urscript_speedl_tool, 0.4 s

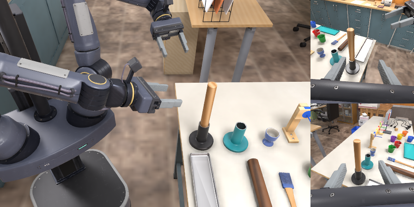R 43 497 536, 84 39 38, 45 -9 -89, 70. L 72 508 776, 31 43 -85, -94 2 -33, 70. Camera 825, 0 70 71, 100 0 0

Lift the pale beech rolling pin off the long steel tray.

speedl(in_tool([0.069, -0.036, 0.200, 0.08, -0.20, 0.14]), a=5) # right
rq_move(93) # right
speedl(in_tool([0.021, -0.031, 0.021, -0.07, -0.23, 0.01]), a=5) # left
rq_move(93) # left
